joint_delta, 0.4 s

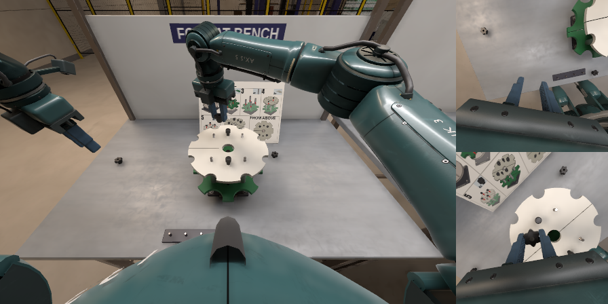R joints 102 -2 -91 59 -91 96 91, 549 29 275, 17 -12 -98, -52 -86 1, 28. L joints 128 77 -106 120 -75 96 18, 374 328 309, 13 -7 -99, -42 -91 0, 34. Torso joints 414. Base. Head 0 45. Camera 111 1 545, 71 0 -71, 0 -100 0

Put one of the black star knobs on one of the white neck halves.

R467469483490480465517472 L500501500500500500499500 B500500500 E500499
